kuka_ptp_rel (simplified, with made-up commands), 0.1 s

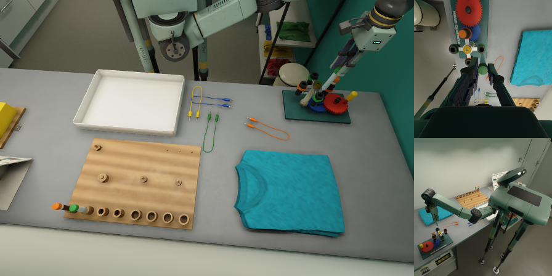R joints -93 111 73 63 77 114 131, 527 496 283, 0 -1 -100, 96 -29 0, 19. Torso joints 618. Base. Camera 884 -15 720, -43 10 -90, 22 98 0

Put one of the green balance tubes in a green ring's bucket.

PTP_REL {A1 -0.64, A2 -0.87, A3 0.21, A4 1.34, A5 0.26, A6 -0.77, A7 -0.40}
GRIP(15.5)
